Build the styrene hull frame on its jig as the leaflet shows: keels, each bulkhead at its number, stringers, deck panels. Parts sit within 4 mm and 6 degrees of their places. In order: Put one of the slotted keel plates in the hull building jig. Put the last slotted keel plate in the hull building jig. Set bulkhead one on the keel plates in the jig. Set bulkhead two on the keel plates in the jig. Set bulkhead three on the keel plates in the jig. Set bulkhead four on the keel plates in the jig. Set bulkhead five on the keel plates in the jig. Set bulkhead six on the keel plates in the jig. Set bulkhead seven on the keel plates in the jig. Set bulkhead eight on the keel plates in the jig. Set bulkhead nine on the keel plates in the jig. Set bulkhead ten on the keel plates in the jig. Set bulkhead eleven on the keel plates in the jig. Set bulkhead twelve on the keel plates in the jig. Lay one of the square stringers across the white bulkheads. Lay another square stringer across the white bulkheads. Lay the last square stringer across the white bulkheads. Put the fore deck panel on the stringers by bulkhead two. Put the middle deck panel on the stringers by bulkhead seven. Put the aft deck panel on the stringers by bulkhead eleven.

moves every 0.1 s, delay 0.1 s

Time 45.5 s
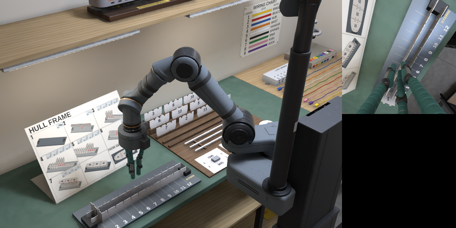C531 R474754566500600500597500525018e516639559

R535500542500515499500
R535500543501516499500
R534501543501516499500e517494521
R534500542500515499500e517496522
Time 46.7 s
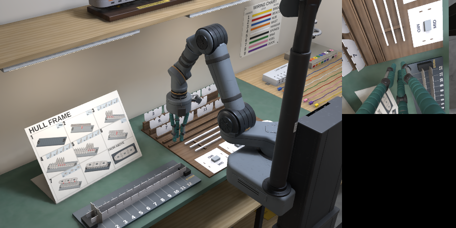C531 R512754623500600499591500459018e537635595

R514500552500515500500
R512500553501515500500
R509500553501515500500
R506499553501515500500
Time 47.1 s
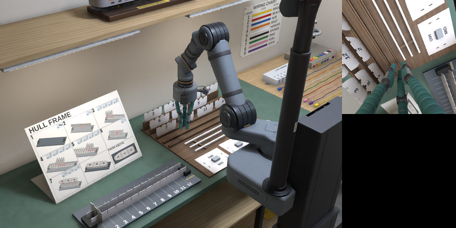C531 R518754645501600499579499439018e539640611

R504500551501513501500
R503501547501509501500
R503502541501506500500
R502503533
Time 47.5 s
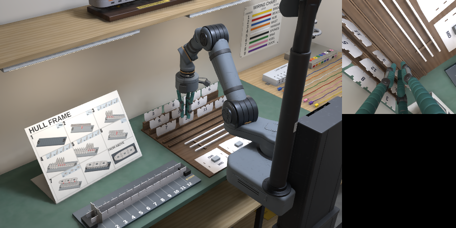C531 R520754669501600499567499425018e541647625

R501505525501501501500
R501506517
R501505509
R500503504
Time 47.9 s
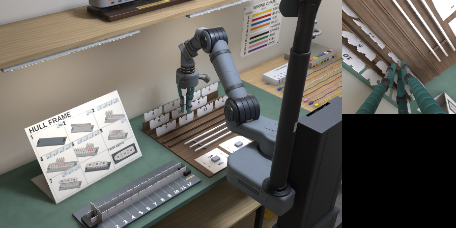C531 R521756677500600499566499425018e542652631

hold
hold
hold
R500505499500500500507
